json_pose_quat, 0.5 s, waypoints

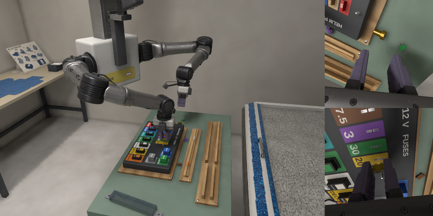R 487 -58 69, 0 0 -100, 86 51 0, 18. L 382 186 125, 6 -22 -97, -68 70 -20, 33. Base. Camera 1185 -757 705, -64 63 -44, 71 70 -2
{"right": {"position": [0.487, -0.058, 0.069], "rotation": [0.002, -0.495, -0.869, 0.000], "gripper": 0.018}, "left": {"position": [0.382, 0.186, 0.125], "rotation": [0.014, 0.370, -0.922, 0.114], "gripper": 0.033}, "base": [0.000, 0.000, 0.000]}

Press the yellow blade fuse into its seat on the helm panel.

{"right": {"position": [0.487, -0.058, 0.065], "rotation": [0.003, -0.495, -0.869, 0.001], "gripper": 0.000}, "left": {"position": [0.361, 0.207, 0.065], "rotation": [0.008, 0.655, -0.756, 0.015]}}
